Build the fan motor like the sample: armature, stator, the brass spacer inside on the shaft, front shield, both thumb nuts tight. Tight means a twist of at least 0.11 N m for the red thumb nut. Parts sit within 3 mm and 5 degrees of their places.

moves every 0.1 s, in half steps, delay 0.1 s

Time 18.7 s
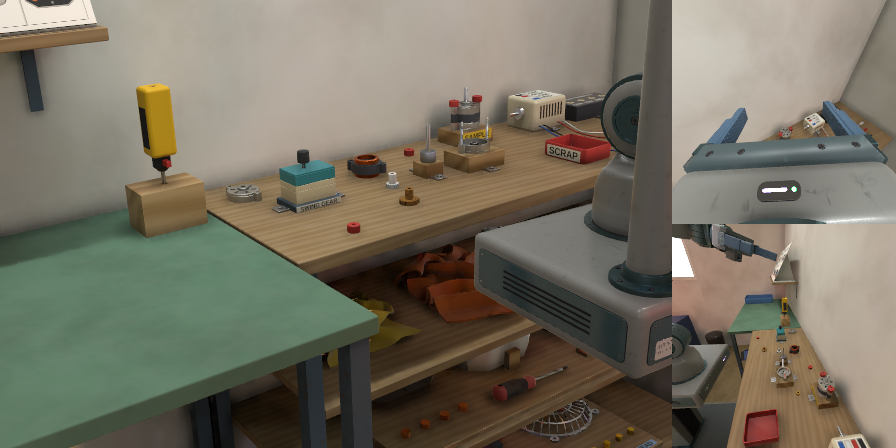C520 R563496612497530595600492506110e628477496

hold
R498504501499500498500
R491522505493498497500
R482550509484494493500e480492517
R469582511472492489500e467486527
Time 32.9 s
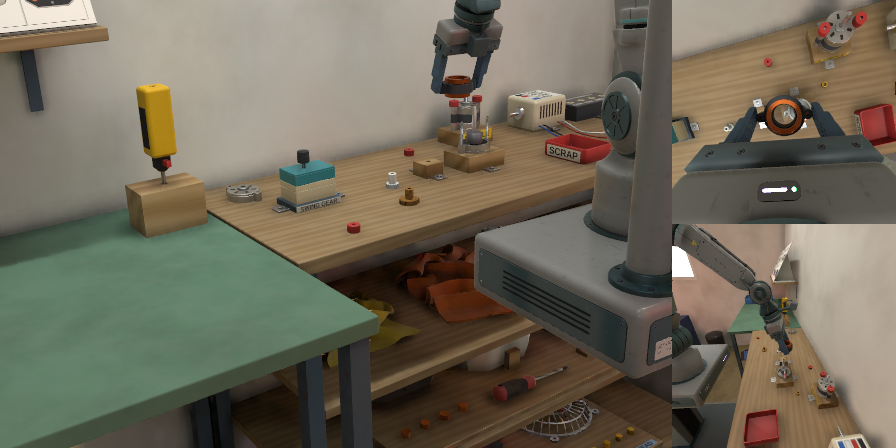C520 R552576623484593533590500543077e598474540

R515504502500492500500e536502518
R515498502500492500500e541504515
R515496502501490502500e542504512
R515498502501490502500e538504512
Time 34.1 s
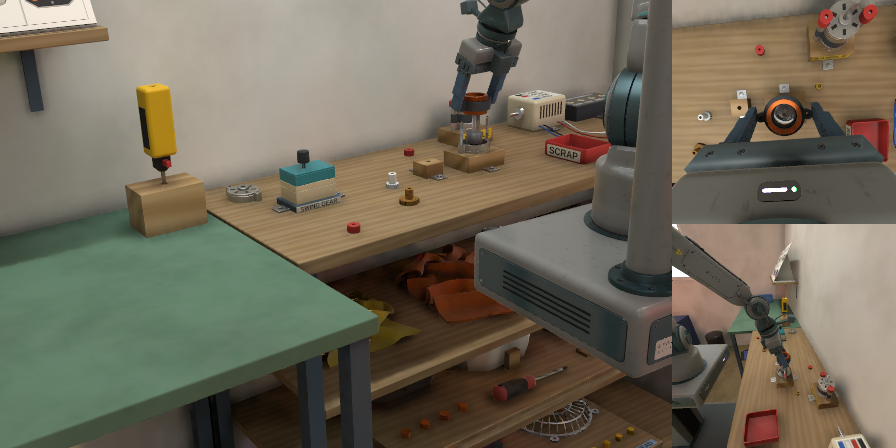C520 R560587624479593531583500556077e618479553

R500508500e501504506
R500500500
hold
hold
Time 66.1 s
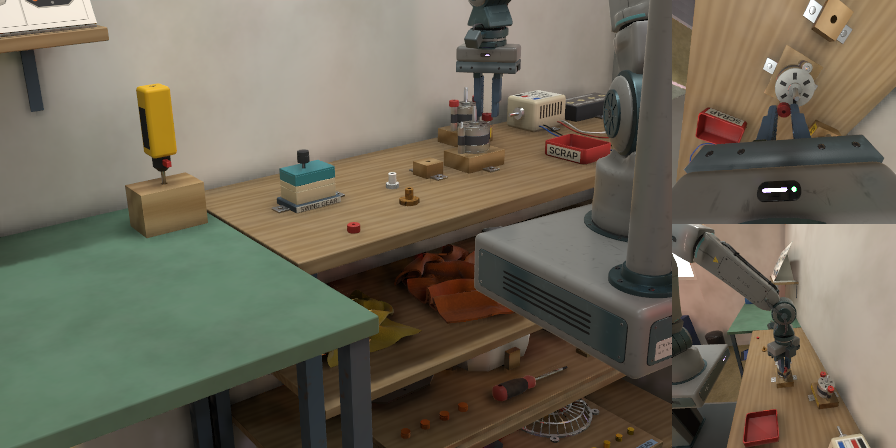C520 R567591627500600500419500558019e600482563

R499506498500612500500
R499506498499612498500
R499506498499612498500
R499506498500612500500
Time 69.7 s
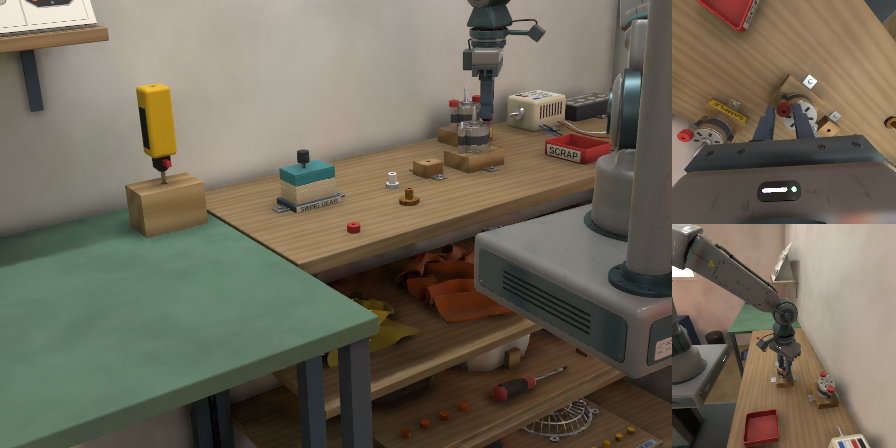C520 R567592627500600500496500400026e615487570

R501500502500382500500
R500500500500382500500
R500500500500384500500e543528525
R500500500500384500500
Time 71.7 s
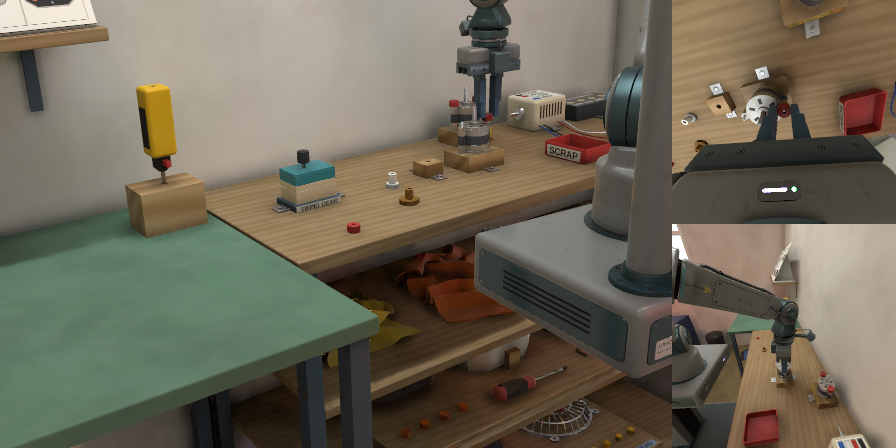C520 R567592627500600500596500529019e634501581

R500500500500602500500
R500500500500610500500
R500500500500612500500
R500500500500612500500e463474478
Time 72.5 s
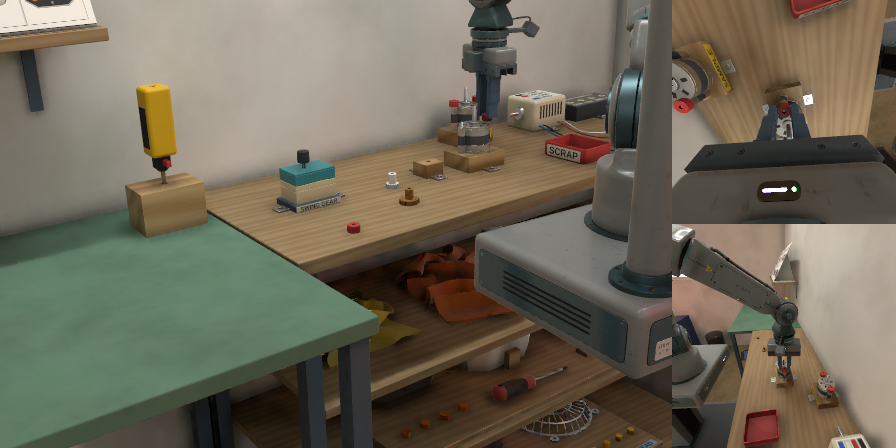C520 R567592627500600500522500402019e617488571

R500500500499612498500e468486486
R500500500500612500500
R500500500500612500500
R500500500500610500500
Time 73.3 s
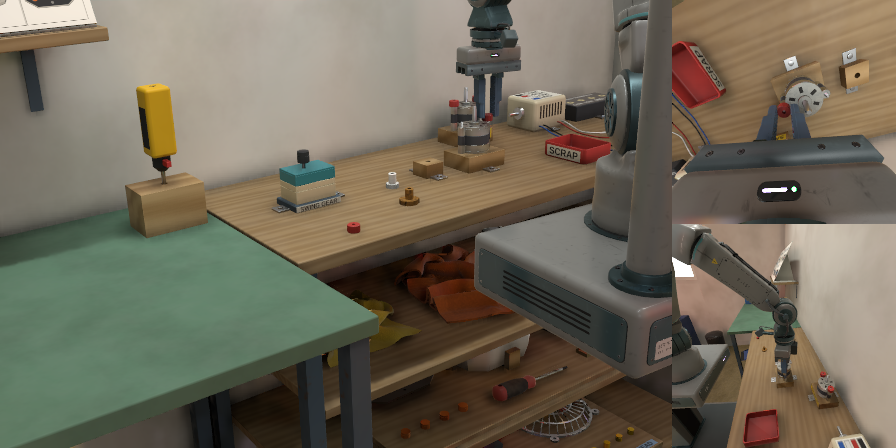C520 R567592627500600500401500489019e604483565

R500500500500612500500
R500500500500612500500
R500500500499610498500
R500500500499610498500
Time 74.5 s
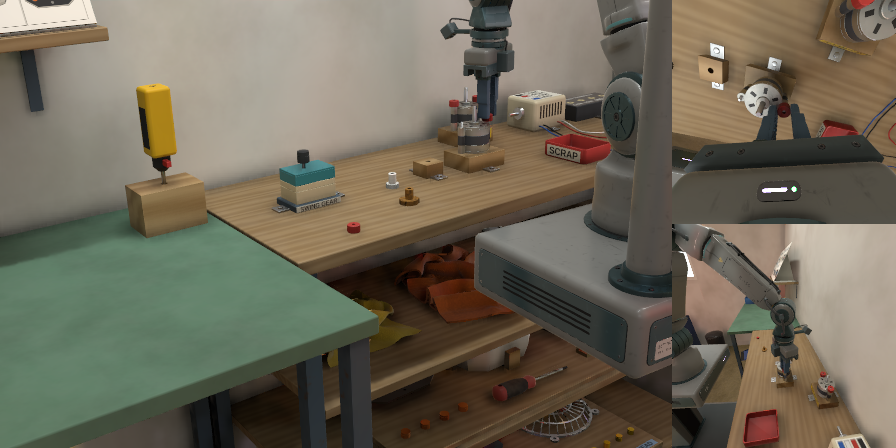C520 R567592627500600500574500568019e590482559

R500500500499570498500e479500492
R500500500499540498500
R500500500500516500500
hold
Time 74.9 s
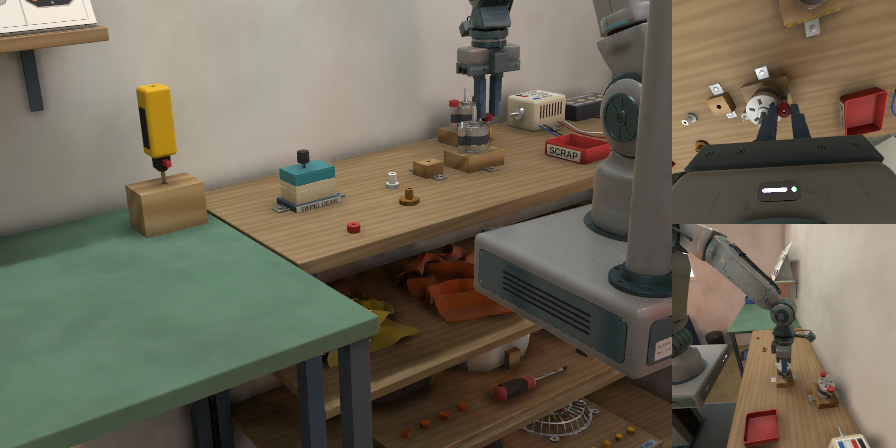C520 R567592627500600500592500538019e587482559

hold
R500500500500498500510
R500500500500498500507e491500496
Re488500496
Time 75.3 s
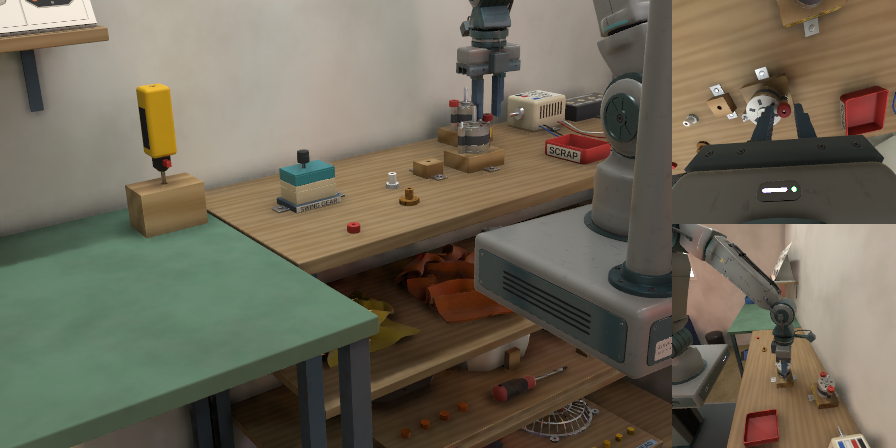C520 R567592627500600500592500539026e587482558

hold
R500500500500486500500
R500498500500460500500
R500498500500430500500
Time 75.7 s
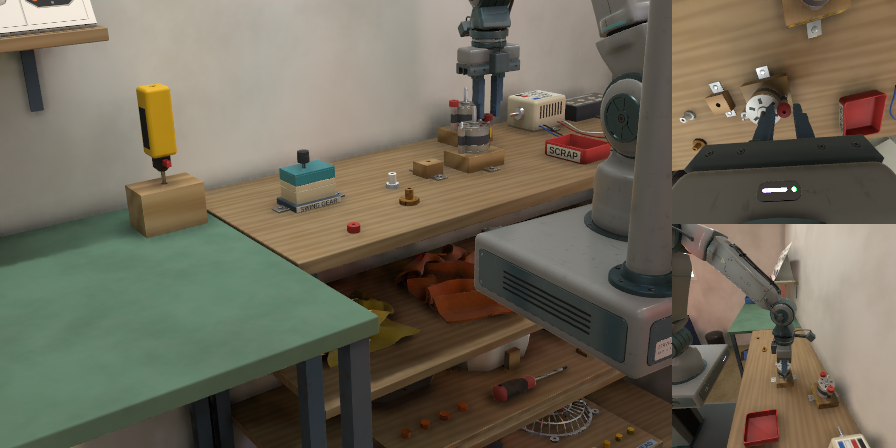C520 R567591627500600500586500551026e586482558

R502498499500402500500
R500500500501388502500
R500500500501384502500
R500500500500382500500
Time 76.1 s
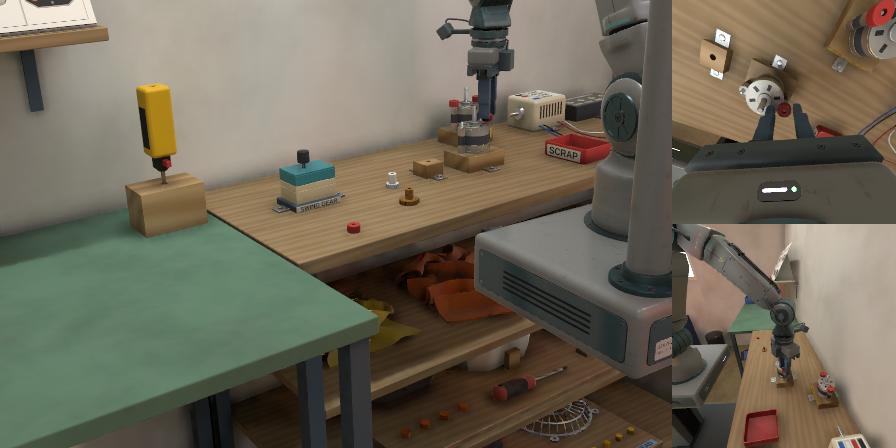C520 R567591627500600500524500597026e590482559

R500500500500382500500
R500500500500382500500
R500500500500382500500
R500500500498382501500
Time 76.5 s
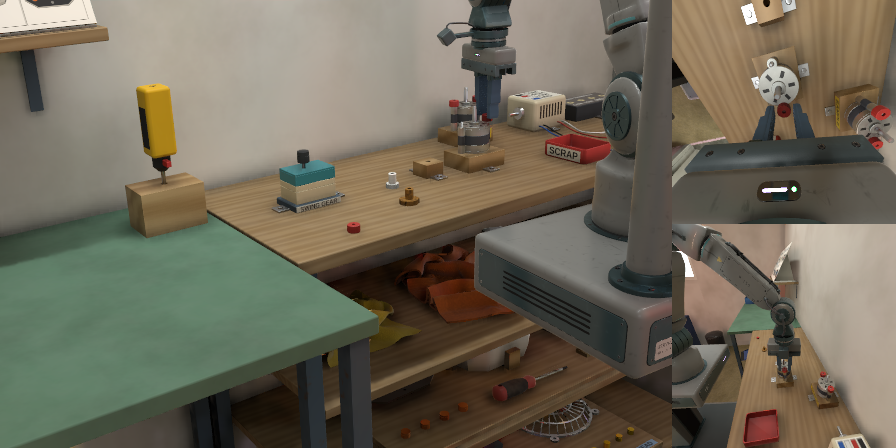C520 R567591627500600500440500580026e594482561

R500500500498382501500
R500500500500384500500
R500500500500384500500
R500500500500382500500e529504513
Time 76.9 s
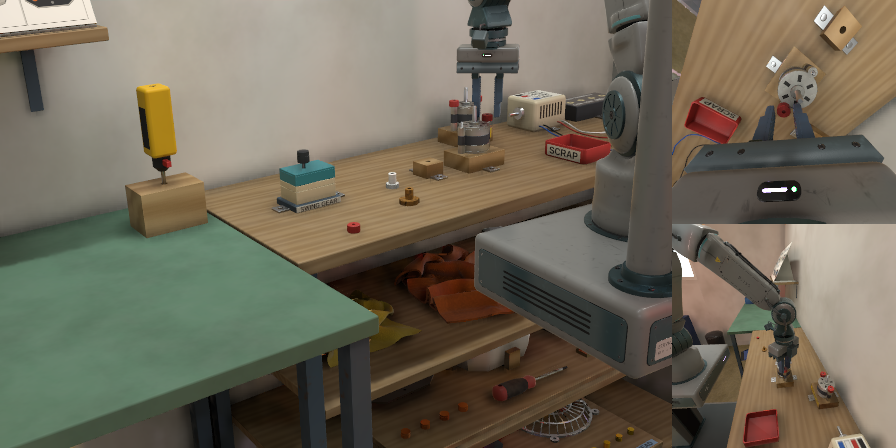C520 R567591627500600500400500504026e598482562

R500502500501382502500
R502502499499382503500
R500500500500382500500
R501498502500382500500
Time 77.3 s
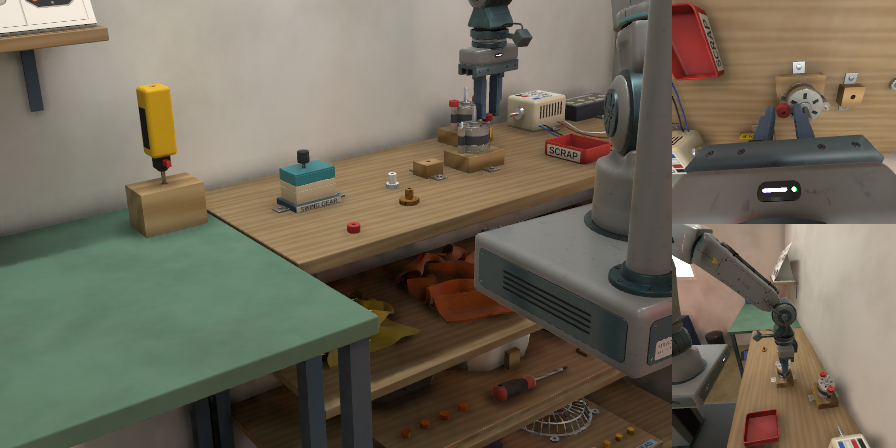C520 R567592627500600500434500425026e604483565

R500500500500382500500
R500500500500384500500
R500500500500384500500e534512514
R500500500500382500500
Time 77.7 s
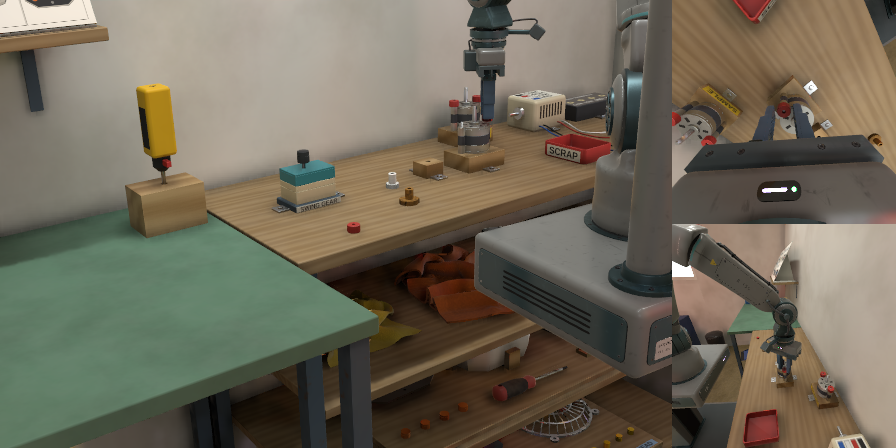C520 R567592627500600500516500401026e611485568

R500500500500382500500
R499500498500382500500
R500500500501382502500
R501500502499384503500
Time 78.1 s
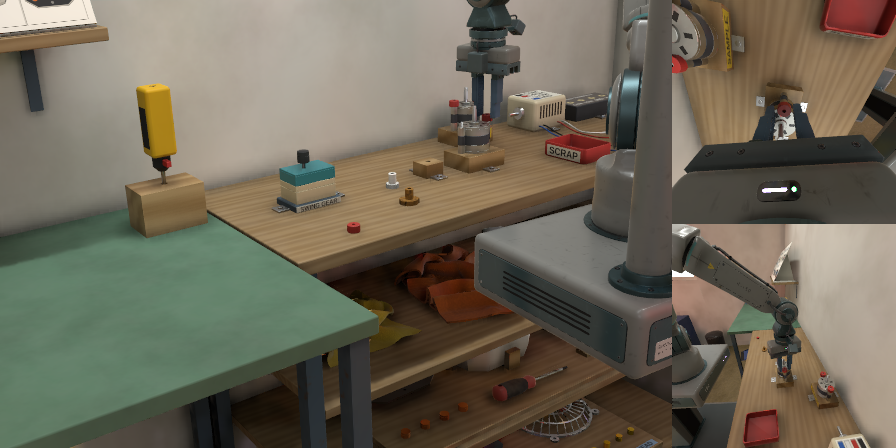C520 R567592627500600500587500450026e618488571

R500500500500384500500e546526526
R500500500500392500500e550532529
R500500500500410500500
R501500502500438500500
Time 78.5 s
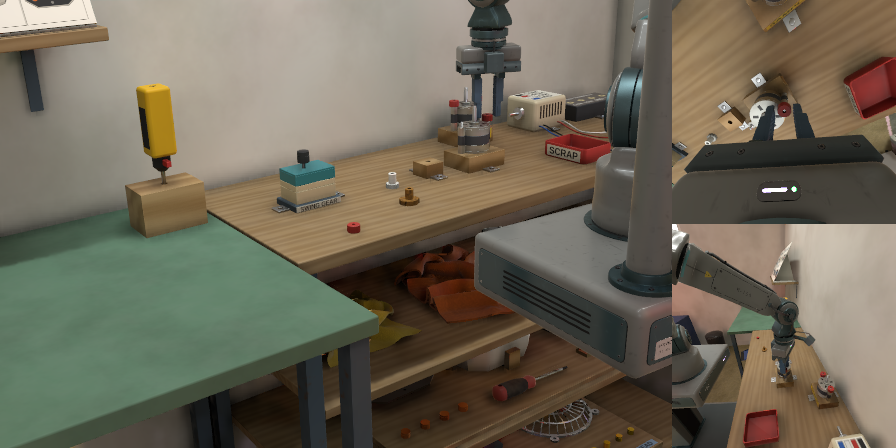C520 R567592627500600500597500526026e628494576

R500500500500470500500
hold
hold
R500500500500500500497
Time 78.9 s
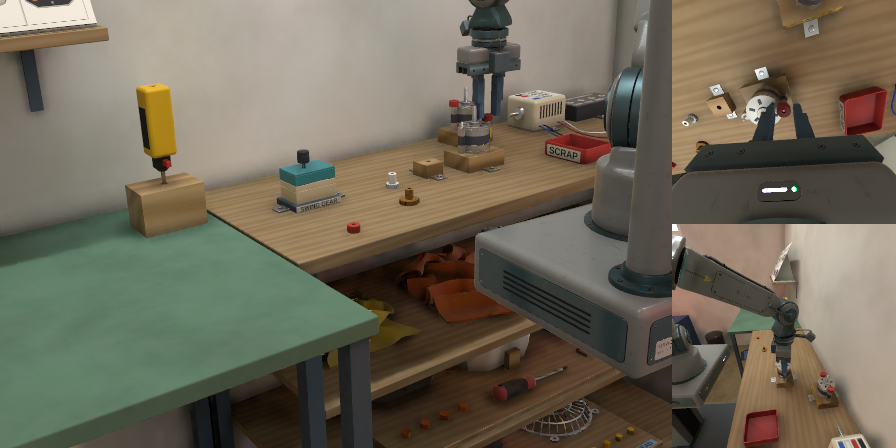C520 R567592627500600500592500539026e629495577

hold
R500502500500500500476
hold
R500502500500504500500
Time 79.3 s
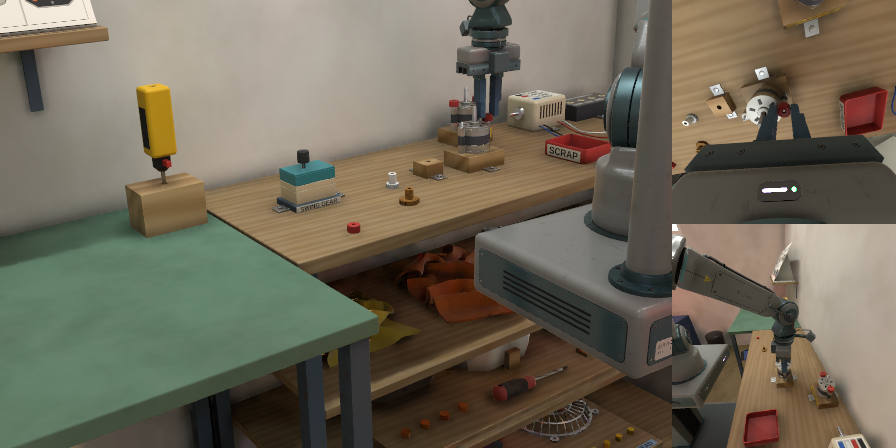C520 R567592627500600500592500539019e629495577

R500502500500526500500e496496498
R500502500500554500500
R500502500500582500500
R500502500500602500500
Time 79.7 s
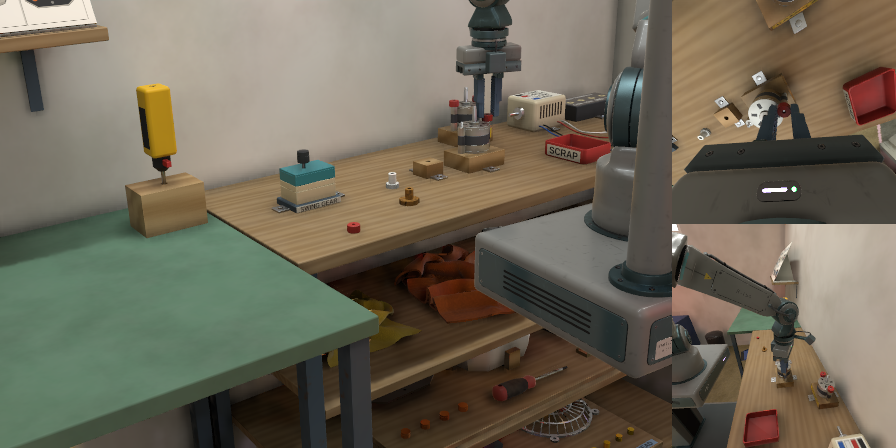C520 R567592627500600500600500503019e626493575

R500502500500610500500
R499502498500610500500
R499502498499612498500
R499502498499612498500
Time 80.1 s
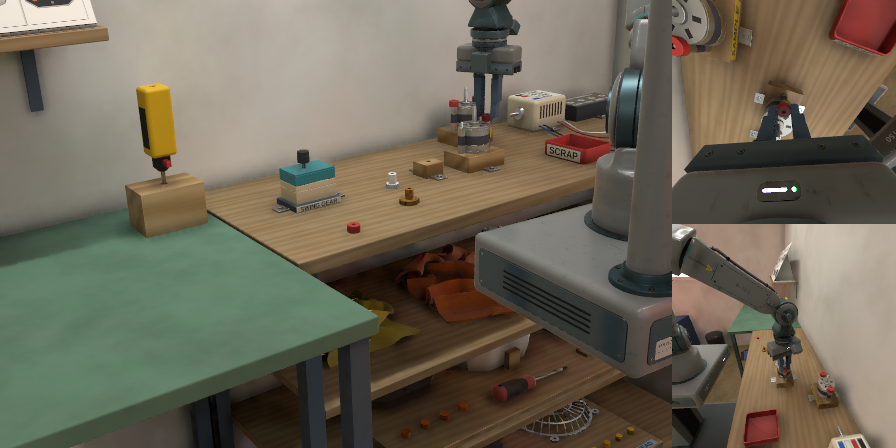C520 R567592627500600500569500428019e617487570

R500502500499612498500e471488487
R500502500499612498500
R500502500500610500500
R500502500500610500500
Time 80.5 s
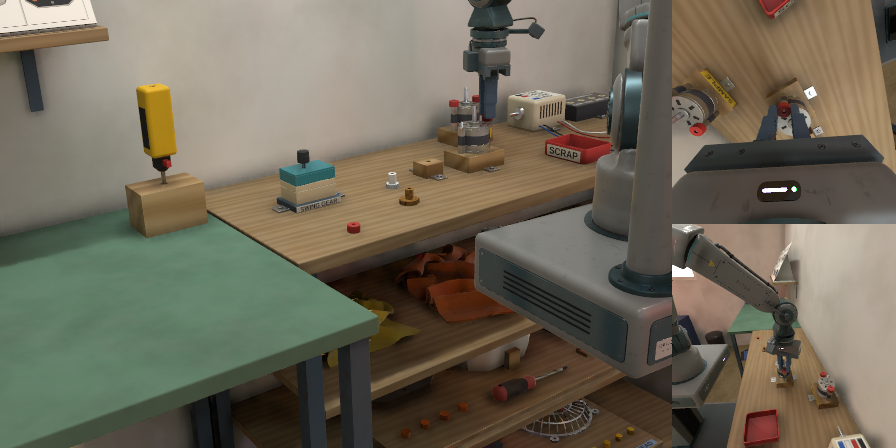C520 R567592627500600500493500400019e610484567

R500502500499612498500
R500502500499612498500
R500502500500612500500
R500502500500612500500
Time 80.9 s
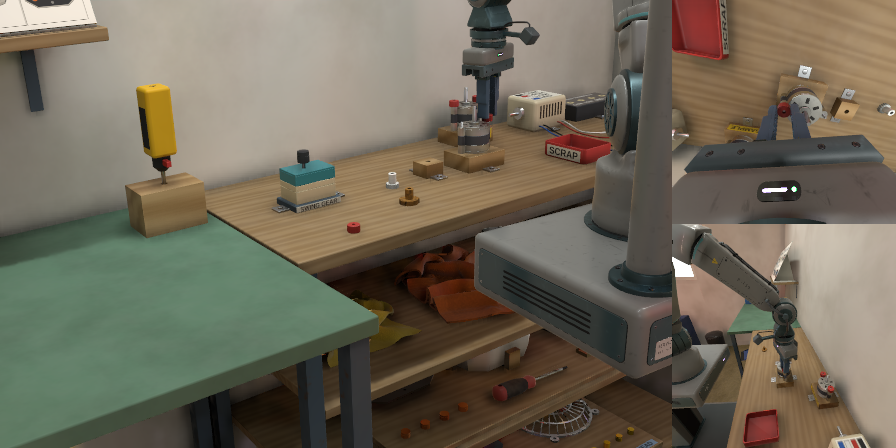C520 R567592627500600500421500439019e603483564

R500502500500612500500
R500502500500610500500e483498494
R500502500500610500500
R500502500500612500500
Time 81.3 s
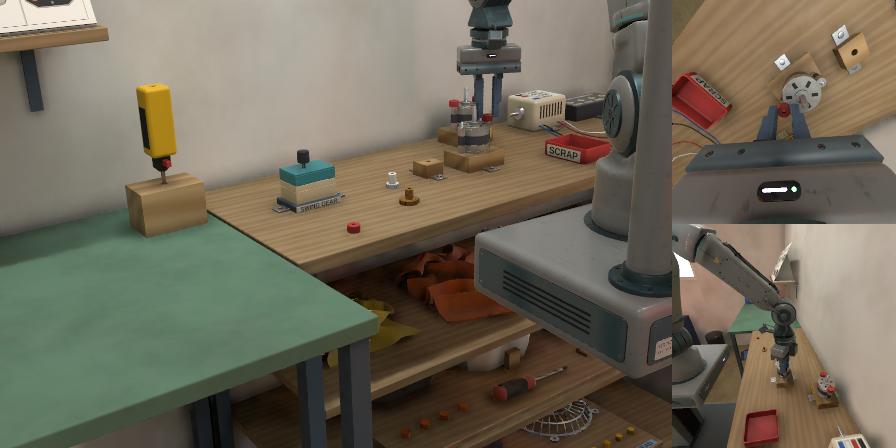C520 R567592627500600500402500518019e599482563

R500502500500612500500
R500502500500612500500
R500502500499612498500
R500502500499612498500
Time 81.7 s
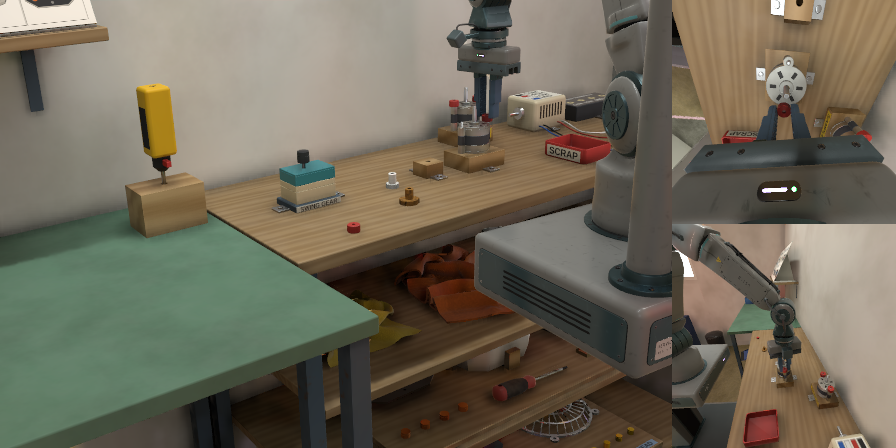C520 R567592627500600500448500585019e594482561

R500502500500612500500e485500495
R500502500500612500500
R500502500500612500500
R500502500499610498500
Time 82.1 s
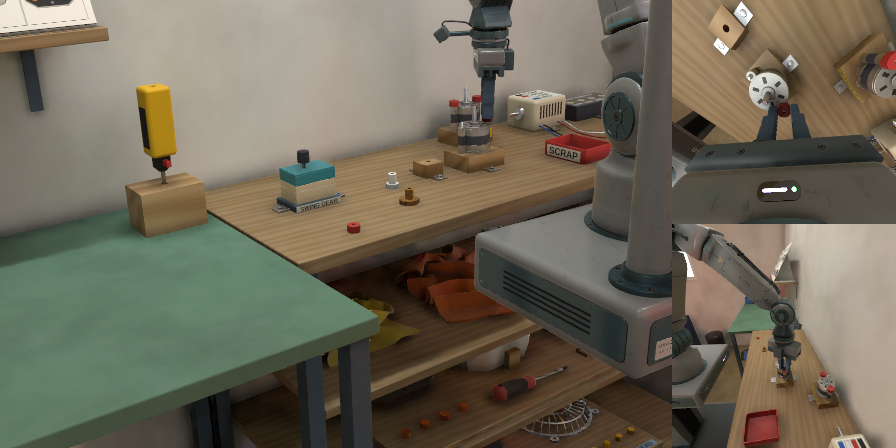C520 R567592627500600500529500596019e590482559

R500502500499610498500
R500502500500608500500
R500502500500586500500
R500502500500558500500
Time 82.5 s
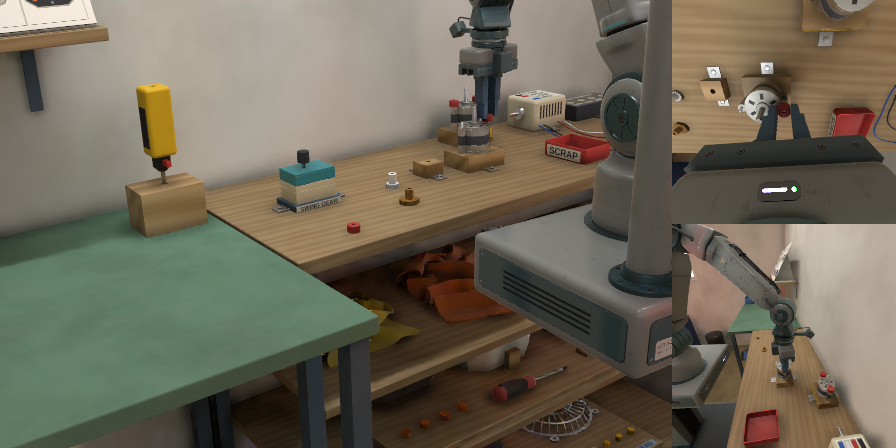C520 R567592627500600500587500549019e585482558

R500502500499544498500e474504492
R500502500499530498500e467504492
hold
hold
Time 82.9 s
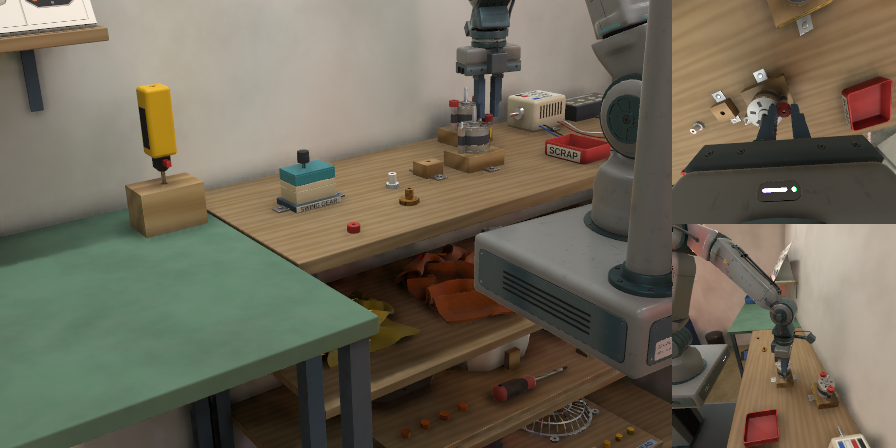C520 R567592627500600500596500529019e581482557

hold
R500502500500500500510
R500500500500500500507
Re491502496
hold
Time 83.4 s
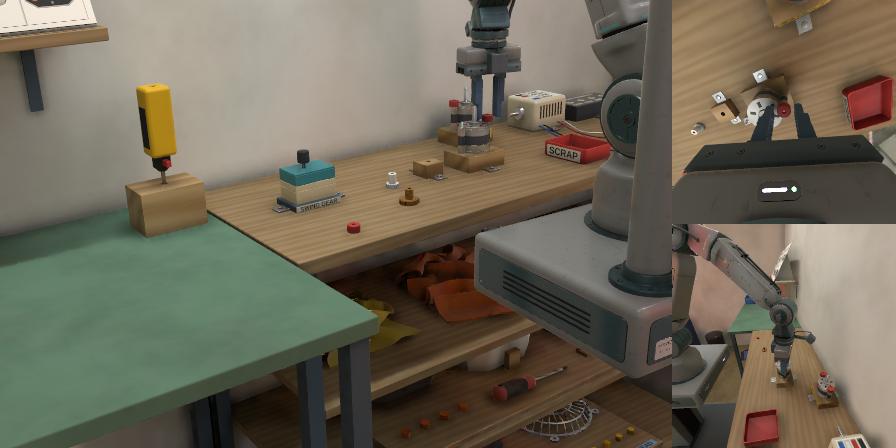C520 R567592627500600500596500528026e580482556

R500500500500490500500
R500498500500464500500
R500496500500434500500
R500498500500408500500
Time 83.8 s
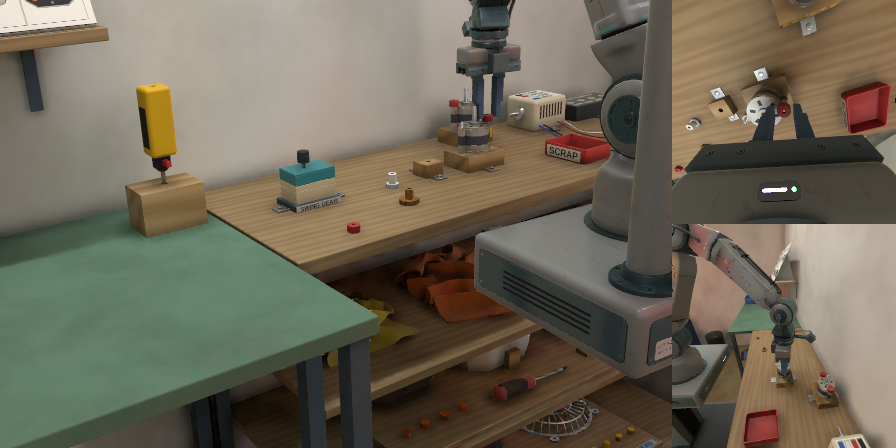C520 R567591627500600500589500546026e581482557

R500500500501390502500
R500500500501384502500
R502500499500382500500
R500500500500382500500
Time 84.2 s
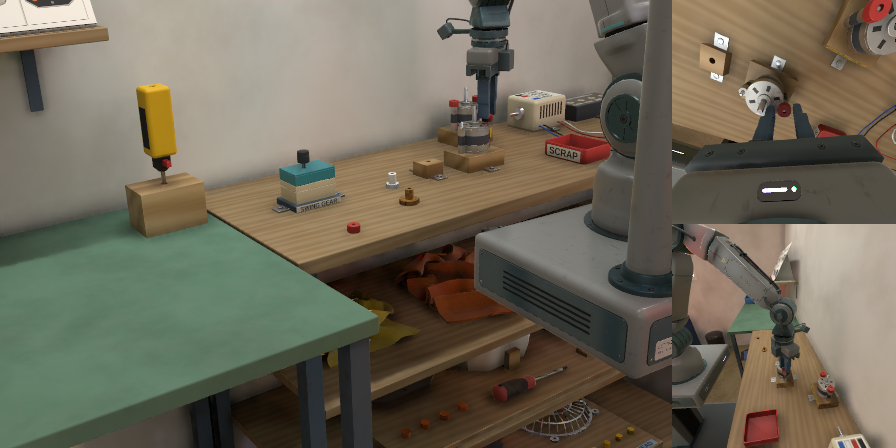C520 R567591627500600500528500596026e586482558

R500500500498382501500
R500500500498382501500
R500500500500382500500
R500500500501382502500
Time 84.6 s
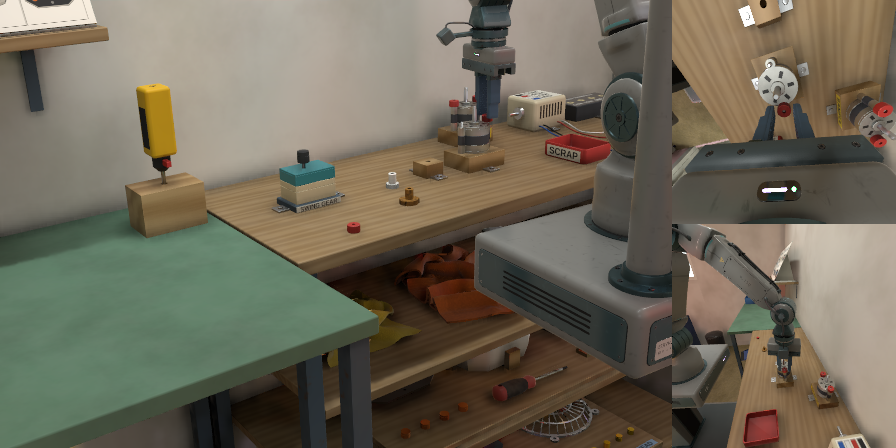C520 R567591627500600500443500582026e590482559

R500500500500382500500
R500500500500384500500
R500500500498384501500
R502500499498382501500
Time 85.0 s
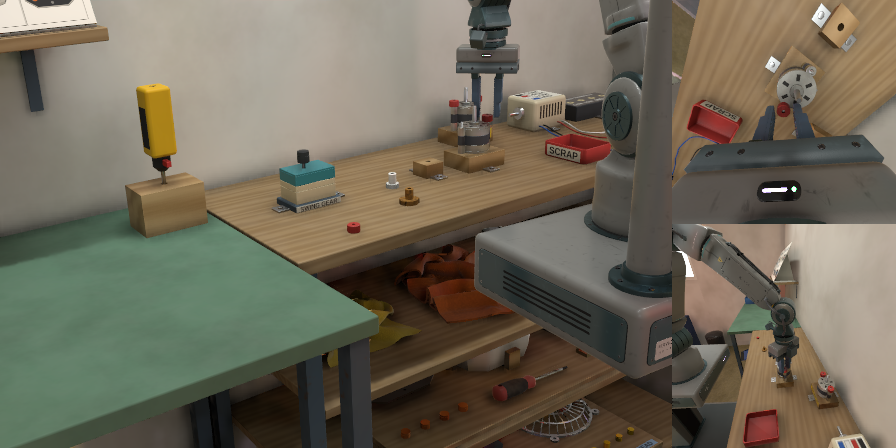C520 R567591627500600500400500508026e594482561

R500500500500382500500
R500500500501382502500
R500500500501382502500
R500502500500382500500
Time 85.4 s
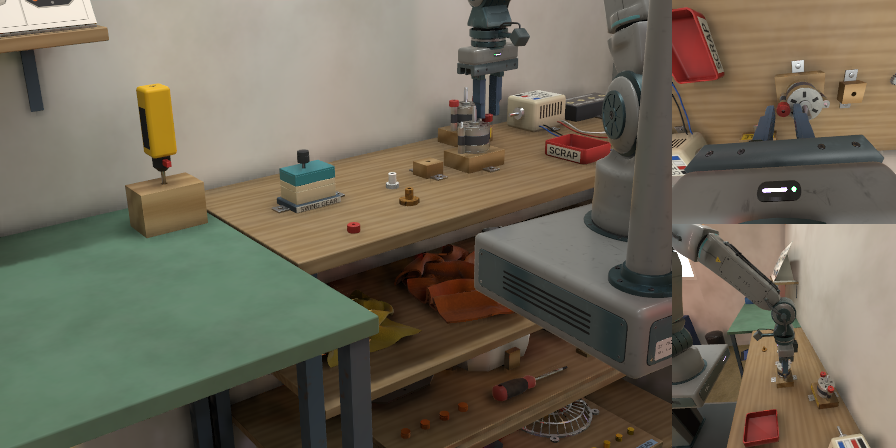C520 R567591627500600500431500428026e599482562

R500502500500382500500
R500500500500384500500
R500500500500384500500
R500500500500382500500
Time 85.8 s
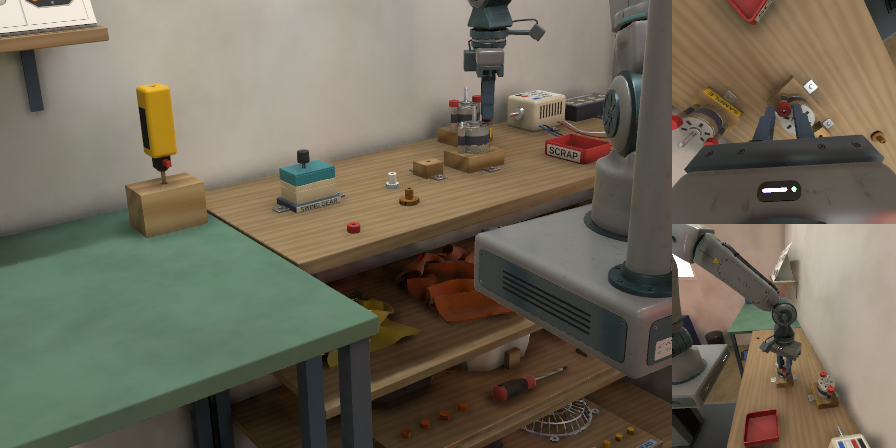C520 R567592627500600500512500401026e603483565

R500500500500382500500e534508514
R500500500501382502500
R500500500501382502500
R500500500500382500500
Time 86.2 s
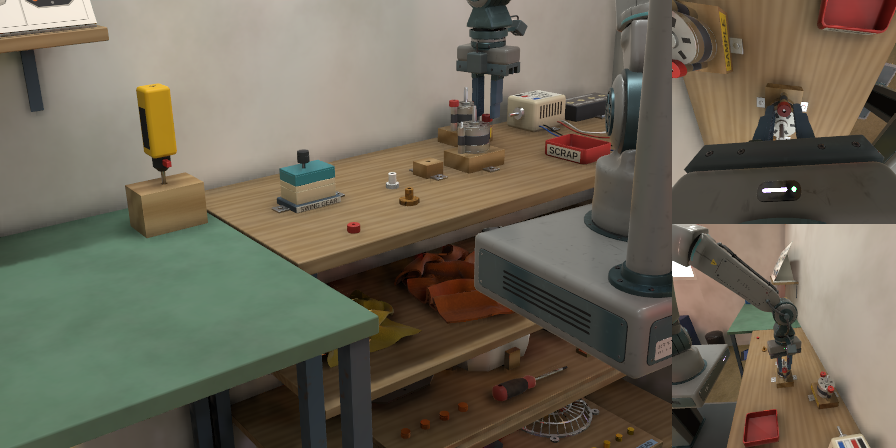C520 R567592627500600500585500447026e611485567

R500500500500390500500e540516520
R500500500500408500500
R502500499500430500500
R500500500500464500500
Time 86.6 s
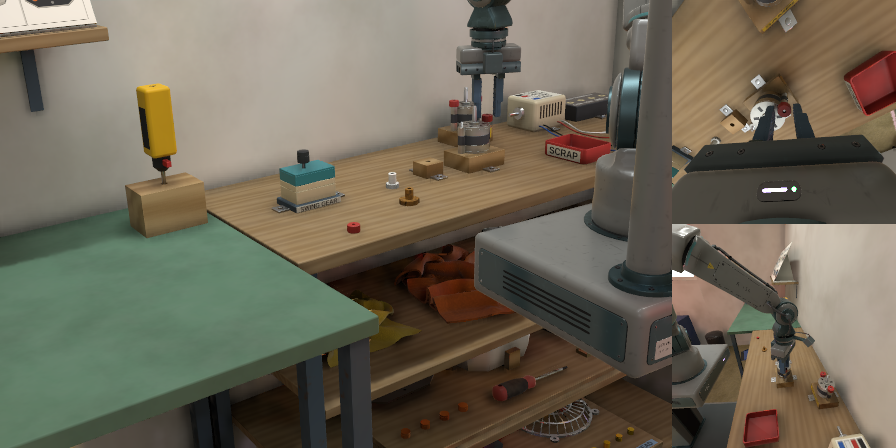C520 R567592627500600500598500519026e618488571

R500500500500490500500
hold
hold
R500502500500500500497
hold
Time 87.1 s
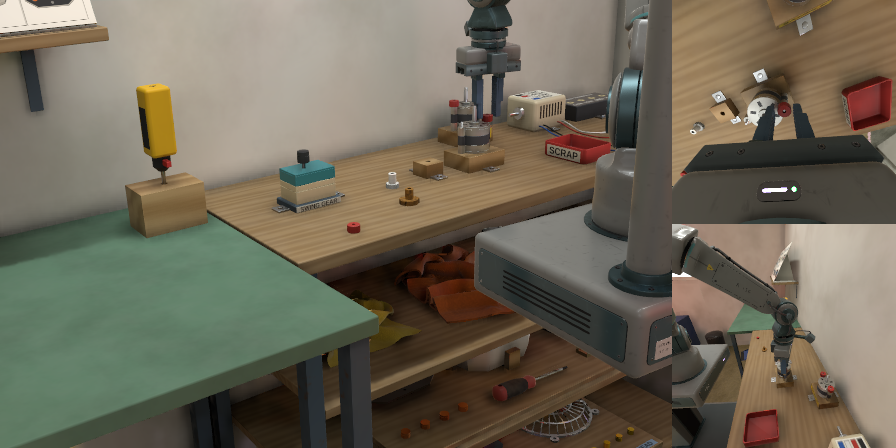C520 R567592627500600500596500529026e618488571

R500502500498500501476
hold
hold
R500500500500506500500
